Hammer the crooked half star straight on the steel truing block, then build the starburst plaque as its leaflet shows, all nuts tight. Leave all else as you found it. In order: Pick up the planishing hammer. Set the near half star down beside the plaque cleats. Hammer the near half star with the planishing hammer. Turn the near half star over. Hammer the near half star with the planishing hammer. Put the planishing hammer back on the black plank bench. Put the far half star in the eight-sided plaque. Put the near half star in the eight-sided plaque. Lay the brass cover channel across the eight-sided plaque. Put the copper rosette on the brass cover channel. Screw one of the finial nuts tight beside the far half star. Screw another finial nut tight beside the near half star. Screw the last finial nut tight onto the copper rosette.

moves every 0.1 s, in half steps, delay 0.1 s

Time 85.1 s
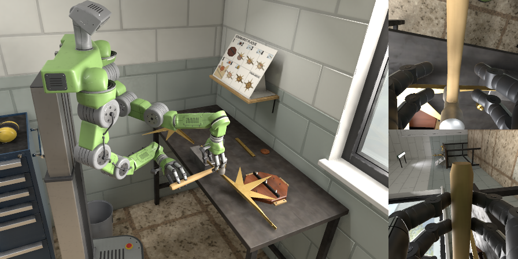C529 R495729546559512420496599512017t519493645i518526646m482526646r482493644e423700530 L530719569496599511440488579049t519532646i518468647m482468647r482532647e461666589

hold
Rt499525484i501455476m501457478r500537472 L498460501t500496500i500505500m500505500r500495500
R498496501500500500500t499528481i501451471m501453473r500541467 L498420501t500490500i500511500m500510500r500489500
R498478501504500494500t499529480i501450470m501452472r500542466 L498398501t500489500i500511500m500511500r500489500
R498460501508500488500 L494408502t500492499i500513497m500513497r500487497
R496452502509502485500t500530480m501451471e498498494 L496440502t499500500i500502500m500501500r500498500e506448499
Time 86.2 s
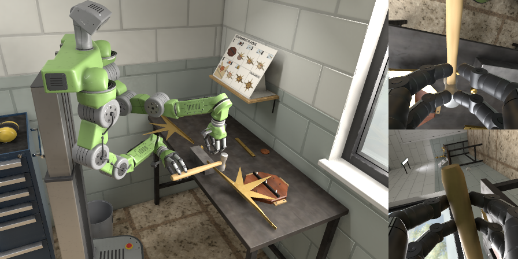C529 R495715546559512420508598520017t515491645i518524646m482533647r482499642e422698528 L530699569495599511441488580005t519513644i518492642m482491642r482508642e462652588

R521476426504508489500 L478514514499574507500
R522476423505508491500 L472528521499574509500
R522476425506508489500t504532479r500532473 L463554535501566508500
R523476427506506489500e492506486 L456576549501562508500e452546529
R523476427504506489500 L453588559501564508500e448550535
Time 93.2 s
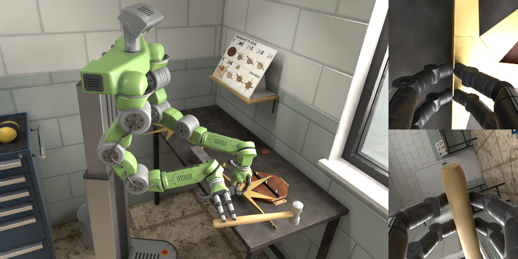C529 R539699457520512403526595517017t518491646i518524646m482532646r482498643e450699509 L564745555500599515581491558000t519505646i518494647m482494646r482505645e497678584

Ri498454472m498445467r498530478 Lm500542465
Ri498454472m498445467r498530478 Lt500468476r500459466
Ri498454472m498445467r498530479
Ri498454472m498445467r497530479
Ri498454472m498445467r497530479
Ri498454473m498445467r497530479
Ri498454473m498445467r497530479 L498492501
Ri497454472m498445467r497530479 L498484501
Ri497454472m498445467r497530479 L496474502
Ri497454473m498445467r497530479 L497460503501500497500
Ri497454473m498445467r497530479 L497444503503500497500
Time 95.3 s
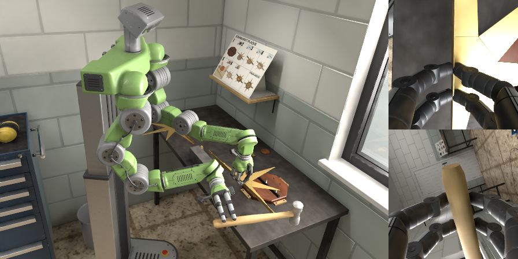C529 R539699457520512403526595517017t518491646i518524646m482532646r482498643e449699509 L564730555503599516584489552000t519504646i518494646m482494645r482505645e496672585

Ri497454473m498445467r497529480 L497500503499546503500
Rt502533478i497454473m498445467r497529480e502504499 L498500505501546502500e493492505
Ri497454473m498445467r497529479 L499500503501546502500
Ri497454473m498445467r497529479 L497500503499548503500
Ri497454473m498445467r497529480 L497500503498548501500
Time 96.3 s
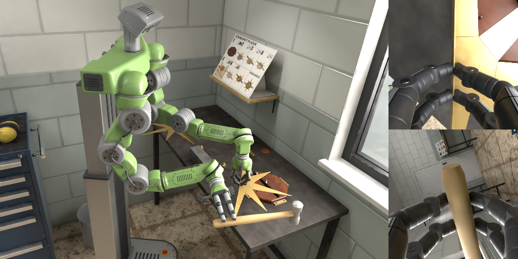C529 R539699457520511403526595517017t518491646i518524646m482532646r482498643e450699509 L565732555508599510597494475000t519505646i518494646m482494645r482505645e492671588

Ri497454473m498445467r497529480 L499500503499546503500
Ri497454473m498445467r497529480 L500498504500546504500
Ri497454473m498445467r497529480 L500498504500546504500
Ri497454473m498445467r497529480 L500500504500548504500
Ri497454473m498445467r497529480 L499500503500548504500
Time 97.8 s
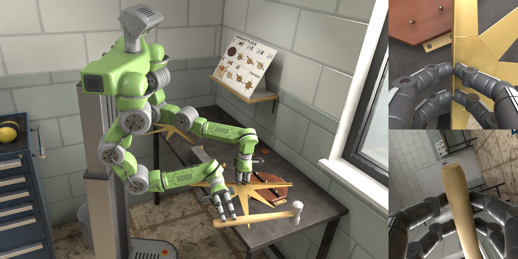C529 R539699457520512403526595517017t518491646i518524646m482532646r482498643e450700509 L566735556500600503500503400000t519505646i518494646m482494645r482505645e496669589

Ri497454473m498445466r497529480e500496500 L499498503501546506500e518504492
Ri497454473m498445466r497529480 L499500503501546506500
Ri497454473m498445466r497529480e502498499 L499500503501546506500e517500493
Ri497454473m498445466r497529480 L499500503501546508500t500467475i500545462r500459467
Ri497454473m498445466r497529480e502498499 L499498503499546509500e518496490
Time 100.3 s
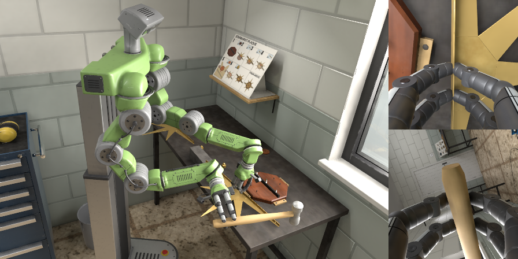C529 R539699457520512403526595517017t518490646i518524646m482532646r482498644e449698509 L565745557489599510423498436000t519504646i518494646m482495645r482505645e503672585

Ri497455474m498445466r497529480 L496500502t500477485i500533478m500530480r500471481
Ri497455474m498445466r497529480 Lt500494498i500509497m500508497r500492497
Ri497455474m498445466r497529480 Lt500501500i500499500m500499500r500501500
Ri497455474m498445466r497529480 Lt500501500i500499500m500499500
Ri497455474m498445466r497529480 Lt500501499i500499499m500499499r500501499
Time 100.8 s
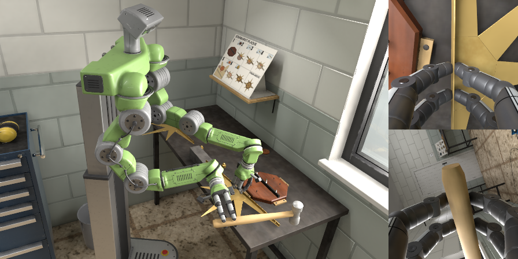C529 R539699458520511403526595517017t518490646i518524646m482532646r482498644e449698509 L565745557489599510423498436000t519506647i518493647m482493646r482507646e503672585

Ri497455474m498445466r497529480 Lt500502499i500499499m500499499r500501499
Ri497455474m498445466r497529480 Lt500507499i500493499m500493500r500507500
Ri497455474m498445466r497529480 Lt500513500i500486500m500485501r500515501
Ri497455474m498445466r497529480 Lt500516501i500483500m500482501r500523501
Ri497455474m498445466r497529480 Lt500513501i500487501
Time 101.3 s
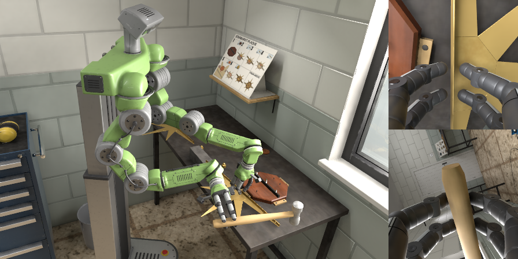C529 R539699457520512403526595517017t518490646i518524646m482532646r482498644e449698509 L565746557489599510423498436019t519517646i518482646m482482646r482517646e503672585

Ri497455474m498445466r497529480 Lr500508500
Ri497455474m498445466r497529480 Li500497500r500500501
Rt502533477i497455474m498445465r497529480 Lt500501500
Ri497455474m498445465r497529480 Lt500501500
Ri497455474m498445465r497529480 L497492503r500499500
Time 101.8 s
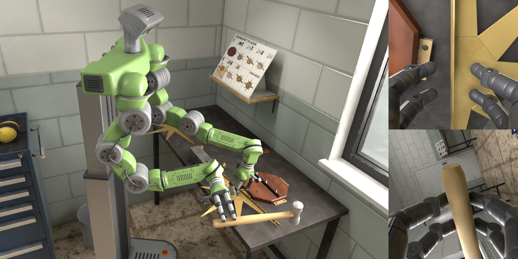C529 R539699457520512403526595517017t518490646i518524646m482532646r482498644e449698509 L565746557489599510423498436039t519527647i518472647m482472646r482529647e503672585

Ri497455474m498445465r497529480 L497472503
Ri497455474m498445465r497529480 L497454503
Ri497455474m498445465r497529480 L496444502
Ri497455474m498445465r497529480 L496450502
Ri497455474m498445465r497529480 L496470502
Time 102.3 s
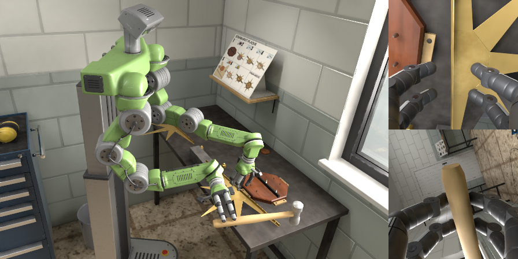C529 R539699457520511403526595517017t518490646i518524646m482532646r482498644e449698509 L565738557489599510423498436040t519528647i518472646m482472646r482528647e502669586

Ri497455474m498445465r497529480
Ri497455474m498445465r497529480 L499498503
Ri497455474m498445465r497529480
R487494506501498491500i497455474m498445465r497529480 L498496501501490497500t500504500i500496500m500496500r500504500
R454492513500494489500i497455474m498445465r497529480 L499490494504462494500
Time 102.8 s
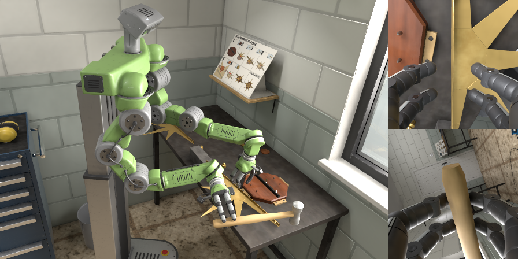C529 R539699457520512403526595517017t518490646i518524646m482532646r482498644e449698509 L565734557489599510424498436040t519528647i518472646m482472646r482528647e502667586

R423490518500490489500i497455474m498445465r497529480 L501482487505434491500
R406488520500486489500i497455474m498445465r497529479 L500478485507420491500
R406488520500486489500i497455474m498445465r497529480 L500480485507418491500
R412488523499488487500i497455474m498445465r497529480 L503482486507418491500
R423492522499488487500i497455474m498445465r497529480 L504482485507418491500
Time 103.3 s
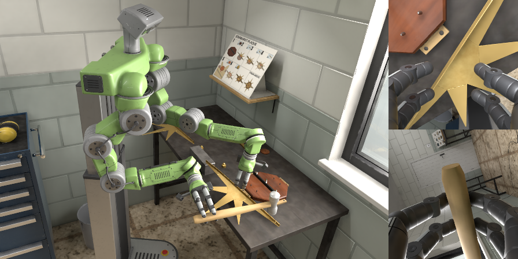C529 R519698462531511406526595519017t518490646i518524646m482531646r482498644e427694504 L566730553491599509475507403048t519532647i518468646m482468646r482532647e503669584

R439498524500488489500i497455475m498445466r497529480 L504482485509420490500
R456504525500490489500i497455474m498445465r497529479 L504480483509420490500
R481512528501494491500i497455475m498445466r497529480 L502482484507420491500
R505520533501496491500i497455474m498445465r497529480 L503480486506418489500
R531528537i497455475m498445466r497529480 L503482486506418489500
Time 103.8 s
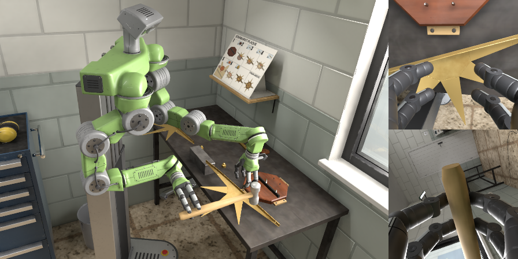C529 R509700468540509409525595520017t518490646i518524646m482531646r482498644e414687491 L567726549492599510547513413048t519532647i518468646m482468646r482532647e505670581

R550532540501500493500i497455475m498445465r497529480 L504480485506418489500
R559536540i497455475m498445466r497529480 L503482486505420491500
R563536540504498494500i497455475m498445466r497529480 L503480486505420491500
R566536542i497455475m498445465r497529480 L502480484504418489500
R565538540i497455475m498445465r497529480 L502480484504418489500
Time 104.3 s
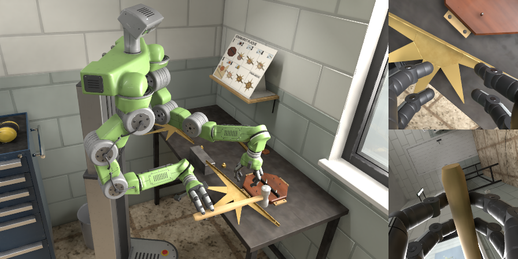C529 R521709477540508409524595519017t518490646i518524646m482531646r482498644e429696497 L569722545493599510592510462048t519532647i518468646m482468646r482532647e507671578

R565538540503498492500i497455475m498445465r497529480 L500480485504420489500
R567538541i497455475m498445465r497529480 L503480486506420489500
R567538541504496494500i497455475m498445465r497529480e540510522 L502480484506418489500e509488485
R563536540i497455475m498445465r497529480e529502516 L503482486505418491500e510482487
R559534540i497455475m498445465r497529479 L503480486502420490500
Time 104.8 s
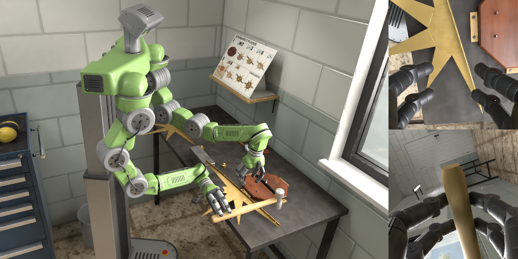C529 R541721487542508410523595519017t518490646i518524646m482531646r482498644e446702507 L570717540495599511591500541048t519532647i518468646m482468646r482532647e509670574

R551528543i497456475m498445465r497529480 L500480485502420488500e509484490
R532516545506498493500i497456475m498445466r497529480 L500480485502418488500e506482489
R511506545504496494500i497456475m498445465r497529479 L502480484502418490500e508482488
R487496547504496494500i497456475m498445465r497529479 L500480485502418490500e510486487
R470484548504496494500i497456475m498445465r497529479 L500478485503418488500e508482488
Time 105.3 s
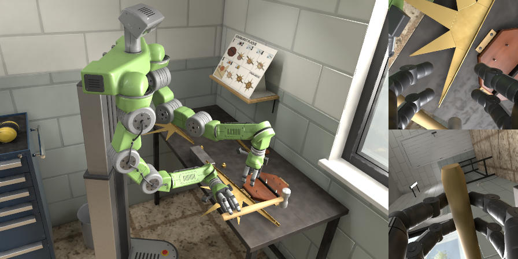C529 R551727498543508410521596519017t518490646i518523646m482531646r482498644e460702515 L572712535496599511539492591048t519532647i518468646m482468646r482532647e511666571

R451472549504496494500i497456475m498445465r497529480e494492501 L500478485503418488500e508484488
R439466550502496495500i497456475m498445465r497529479e488498497 L502480484502420488500e510484487
R432462551502496495500i497456475m498445465r497529480e486504493 L502482484502420488500e510488487
R440466543502496495500i497456475m498445465r497529479e486504493 L501482487502428490500e508484488
R463478526i497456475m498445465r497529480 L499488494500458496500e506490493
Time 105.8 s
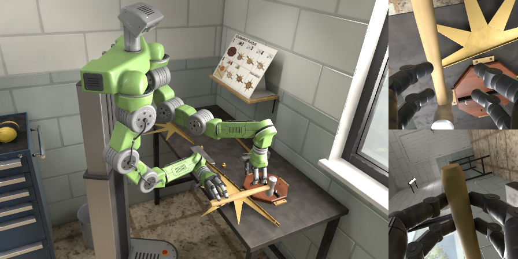C529 R537720511546510412518596520017t518490646i518523646m482531646r482498644e455701513 L573708531498599512467488594048t519532647i518468646m482468646r482532647e512662568

Ri497456475m498446465r497529479 L498494501499486498500e504496498
Ri497456476m497445466r497529480 L499498503499498498500
Ri497456476m497445466r497529480
Ri497456475m497445465r497529479
R496494502i497456476m497445466r497529480 B499500501
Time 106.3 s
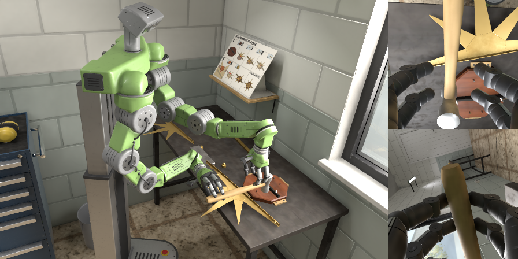C529 R535719513546510412517597519017t518490646i518523646m482531646r482498644e454701512 L573707530498599512456489589048t519532647i518468646m482468646r482532647e513661567

Ri497456476m497445466r497529480 B490501508
Ri497456475m497445465r497529479 L494498502 B476503518
Ri497456475m497445465r497530479 B462505530
Ri497456476m497445465r497530479 B450506539
Ri497456476m497445465r497530479 B442506545
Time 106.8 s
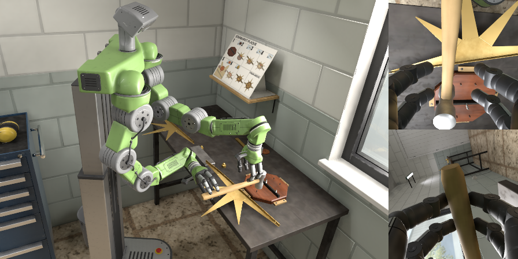C529 R528719521551510415515597521017t518490646i518523646m482531646r482498644e447701515 L565708540497599512450488586048t519532647i518468646m482468646r482532647e503661572

Ri497456476m497445465r497530479 B439506546
Ri497456476m497445465r497529479 B441506546
R503500497506500493500i497456476m497445466r497529480 B447505542
Ri497456476m497445465r497530479 B457504534
R506500498i497456476m497445465r497530479 B470503523
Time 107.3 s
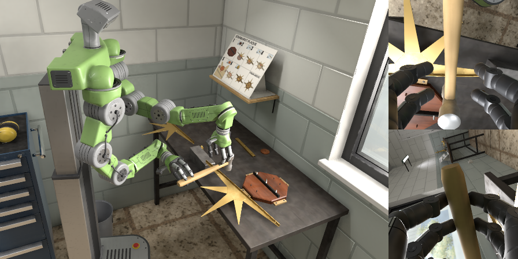C529 R502718539563510423513597523017t518490646i518523646m482531646r482498644e425701521 L536706564497599511438489578048t519532647i518468646m482468646r482532647e471661587

Ri497456476m497445466r497529480 B484502512
Ri497456476m497445465r497530479
Ri497456476m497445465r497530479
Ri497456476m497445465r497530479
Ri497456476m497445465r497530479
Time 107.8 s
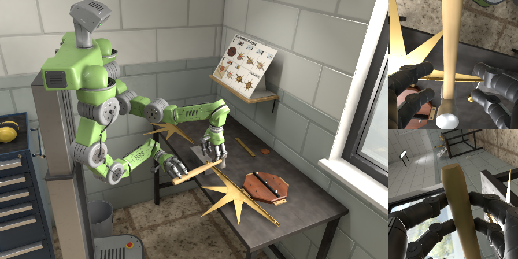C529 R497719543567510426511597523017t518490646i518523646m482531646r482498644e418701522 L529707569495599511435489575048t519532647i518468646m482468646r482532647e462661590

R490492502508500492500i497456476m497445465r497530479
Ri497456476m497445465r497530479
Ri497456476m497445465r497530479
Ri497456476m497445465r497530479
Ri497456476m497445465r497530479
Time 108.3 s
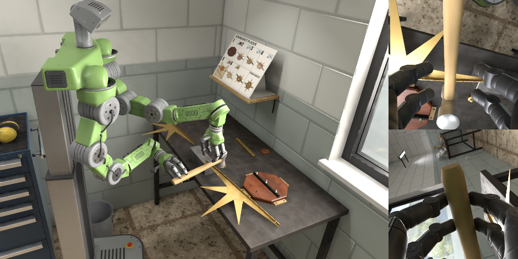C529 R496719543567511426511596524017t518490646i518523646m482531646r482498644e418701522 L529706569496599511435489575048t519532647i518468646m482468646r482532647e461661590

Ri497456476m497445465r497530479
R496500502504500494500t502532479i497458479m497447468r497527482 L496502502
R494508501499498498500t503531480i497461481m497449470r497525484 L496514500
R493518499495498504500t502529482i497463483m497451473r497523486 L496526500
R495522498492498508500i497464484m497452474r497522487 L497530499500502500500
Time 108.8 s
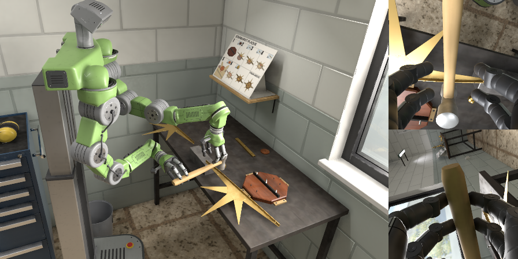C529 R496721543567511426508597522017t518490646i518524646m482531646r482498644e418701522 L529709569495599511435489575048t519532647i518468646m482468646r482532647e461662590

R496524500492498508500t502528483i497465485m497453475r497521488 L499532498
R496526500492496508500i497465485m497454475r497522487 L502534499
R496524500492496508500t501527484i497466485m497456476r497524485 L500530500
Ri497466486m497458477r497527484 L498516501
Ri497466486m497460478r497529482
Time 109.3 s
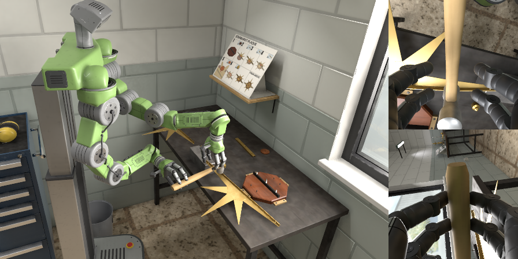C529 R496727542567510427499599513017t520490646i518524646m482526645r482492646e418702522 L530717569495599511436488576048t519532647i518468646m482468646r482532647e462667590

R496500502500500500500i497467486m497461479r497530482
Ri497467486m497461479r497530482
Rt500526485i497467486m497461479r497530482
Ri497467486m498461479r497530482 L496504502t500496500i500504500m500504500r500495500
Ri497467486m498461479r497530481 L494522502t500495500i500505500m500505500r500494500
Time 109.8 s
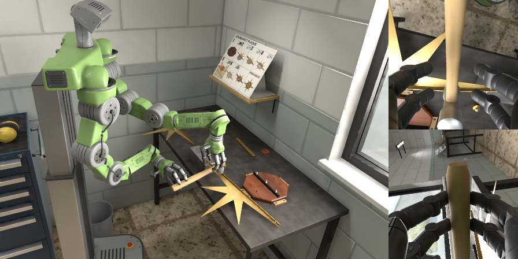C529 R496728542567511427499599513017t520491646i518524646m482526645r482492646e418702522 L530718568495599511436489576048t519532647i518468646m482468646r482532647e462667590

Ri497467486m498461479r498530481 L495538504498500501500t500495500i500505500r500494500
Ri497467486m498461479r498530481 L495544504t500495500i500505500m500505500r500494500
Rt499526485i498467487m498461480r498530482 L495544504t500495500i500505500m500505500r500494500
Ri498467487m498461480r498530482 L493546503t500495500i500505500r500494500
Ri498467487m498461480r498530481 L493540503t500495500i500505500m500504500r500494500
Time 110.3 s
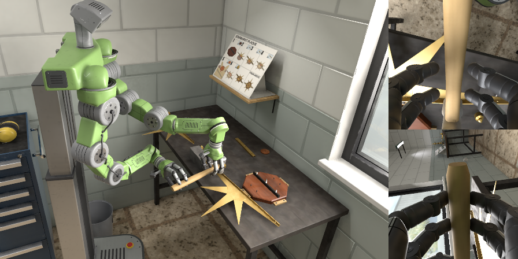C529 R496728542567511427499599513017t520491646i518524646m482526645r482492646e418702522 L529728569495599511436488576031t519523647i518476646m482476646r482522647e461671591

Ri498467487m498461480r498531481 L494522502t500495500i500505500m500504500r500494500
Ri498467487m498461480r498531481 L496506502497502499500t500495500i500505500m500504500r500494500
Ri498467487m498461480r498531481 Lt500495500i500505500m500504500r500494500
Ri498467486m499461480r498531480 Lt500495500i500505500m500504500r500494500
Ri498467486m499461480r498531480 Lt500495500i500505500m500504500
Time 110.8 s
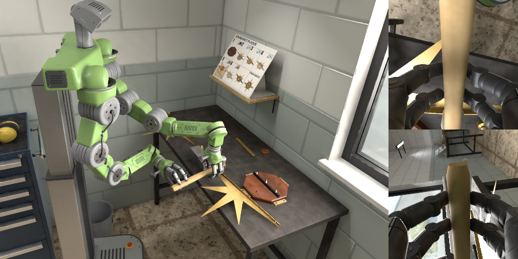C529 R496728542567511427499599513017t520491646i518524646m482526645r482492646e418702522 L529733569495599510436489576016t519515647i518484647m482482646r482513647e460674591

Ri498467486m499462480r499531480 Lt500496500i500505500m500504500
Ri498467487m499462481r499531480 Li500504500m500504500
Ri499467487m499462481r499531480 Lt500499500m500504500
Ri499467487m499462481r499531480 Lt500499499i500501500m500501500r500498499
R496488502499500498500i499467487m499462481r499531480 L497484499503500497500t500499500m500501500r500500499
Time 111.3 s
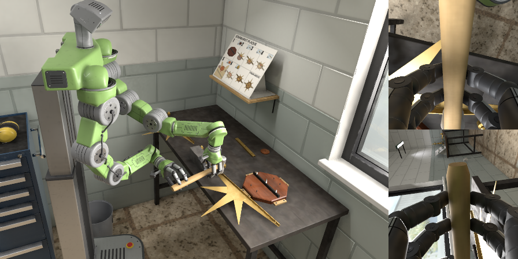C529 R496728542567511427499599513017t520491646i518524646m482526645r482492646e418702522 L529733569495599510436490576006t519511647i518489647m482487646r482510647e460674591

R494464502503500492500i499467487m499462481r499532480 L495442498510500487500t500498500m500503500
R492440501507502486500 L494400496514502477500r500501500
R492428501509502481500i499467487m499460480r499530480 L491378495514502472500i500502499
R490428502509504481500 L489374494517502473500t500496498i500503499m500505499
R493428505509504481500 L490372491517500473500i500504499r500498500
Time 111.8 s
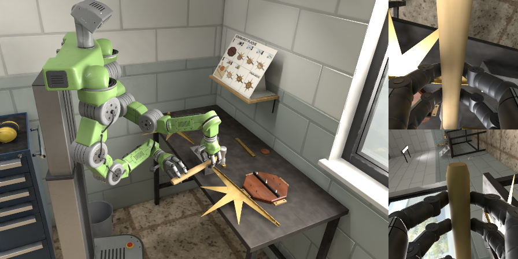C529 R495717542567508426507598517017t520491646i518524646m482526645r482493645e418700521 L528717569509598517436492576009t519512648i518487647m482486648r482511647e454674589

R496428506509504481500i499466486r499532479 L492372491517500473500m500506498
R498428505508504483500 L490376491517502473500t499495498i500505498m500507497
R501428506508504483500 L487374490519502472500m500508497r500497499
R501428508508504483500t498525485m500463481r500532479e504498509 L485374489519502472500i500505498m500509496e477448477
R501436506506504484500 L485386489516500476500t500494498i500506498m500509496
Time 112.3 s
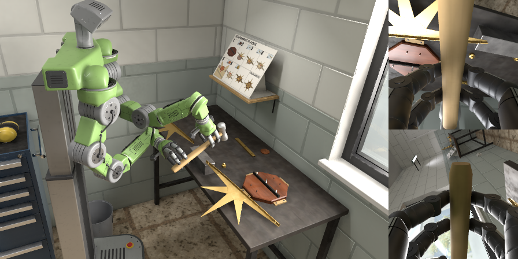C529 R495699543565504424523594526017t520492646i518525646m482524645r482491646e418698522 L527687568532590531436496576008t518512647i518488647m482486648r482511647e448666584

R498462505 L488430492509500485500m500510496
L492468497t500493497r500496498
Ri500464485m500466482r500535478 Li500506497m500510495
Lm500511495
R499516503496498506500 L491494493t501496497i500502498m500507495r500500499
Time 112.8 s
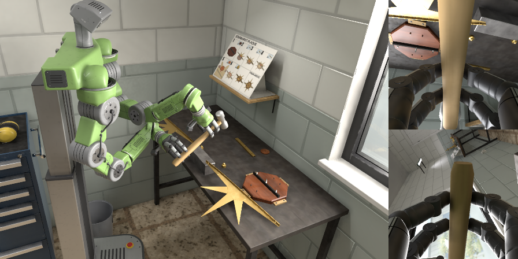C529 R495690544564502423531591529017t520492645i518525647m482523645r482490646e419698524 L526673567541583538436497577007t518512647i518489647m482487648r482511647e445660582

R497562503489498520500 L473508479t501503497i500495498m500501496r500507499
R500620504481496536500 L461516469t500510497i500488498m500493496r500514498
R502682506471494554500t498522487i500462484m501470485r500539476e507514510 L469506478t500516497i500482498m500485497r500521498
R502696504468494557500t498520488i501460483m501473487r500542474 L489510494495500504500t500515498i500483498m500485498r500518498
R500616500486496532500t500522487i501461482m501465484r500537474 L514558512487498521500t500510501i500490501m500487502r500509501
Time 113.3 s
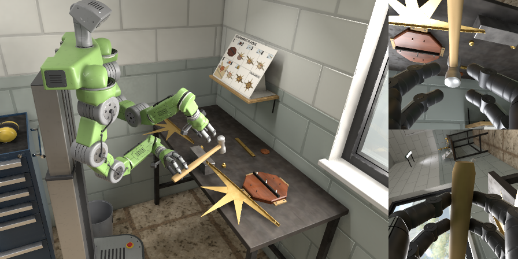C529 R496713544565507424511598519017t518493645i518527648m482524644r482490646e419700524 L521676563542583538436498577030t519523644i518477645m482480644r482524645e442663580

R500532500503498507500i500461480r500527482 L528604521480496535500t500503503i500497502m500493503r500501502e543512523
R500500500504500500500i500459479m500462484r500529481 L534634524473496544500e555514533
Ri500460480r500531479e502498504 L534644524468496548500t500499501m500500501
L530636524468496546500
L524606520474496537500
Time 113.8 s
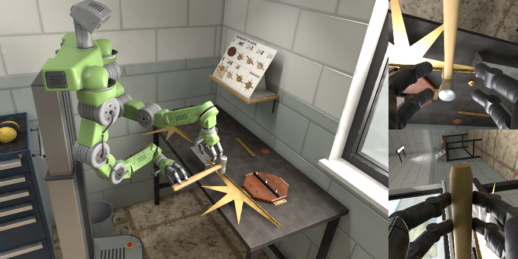C529 R496728544564511424499599514017t519493645i518527647m482528646r482495644e420702526 L527703566513597523435491576049t519532647i518467647m482467646r482532647e453666586

L512560512484498520500
L502518506
hold
hold
L497518503499502498500t500496500i500504500m500504500r500496500
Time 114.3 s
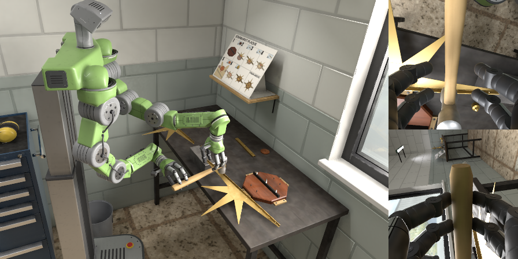C529 R496728544565512425499599514017t519493645i518527647m482528646r482495644e420701526 L530717569495599511436488576049t519532647i518468647m482468646r482532647e462666590

Rt499521487i501461480m501461483r501531478 L500540504t500495500i500505500m500505500r500495500
L500548504500502500500t500495500i500505500r500495500
L500546504502504499500t500495500i500505500m500505500r500494500
Ri501460481m501462484r501531479 L497546503t500495500i500505500m500505500r500494500
Ri501460481m501462484r501531479 L497542503t500495500i500505500r500494500
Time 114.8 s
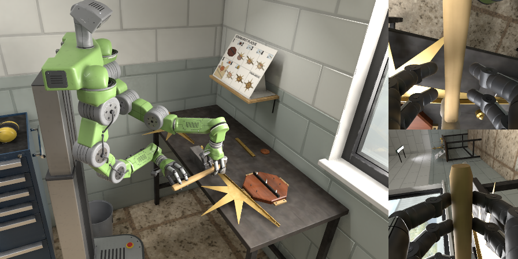C529 R496728544564512424499599514017t518493645i518527647m482528646r482495644e420701526 L530728570495599512437488577035t519525647i518474647m482474646r482525647e461670590

Ri501461480m501462483r501531478 L499524503499502498500t500495500i500505500m500504500r500494500
R498498501497500503500i501461480m501462483r501532478 L499508503t500495500i500505500m500504500r500494500
R498498501495500504500i501461480m501462483r501531478 Lt500495500i500505500m500504500r500494500
R496498502493500505500t499521488i501461481m501462483r501531479 L496498502t500495500i500505500m500504500r500494500
Ri502461481m502462483r501531479 Lt500495500i500505500m500504500r500494500
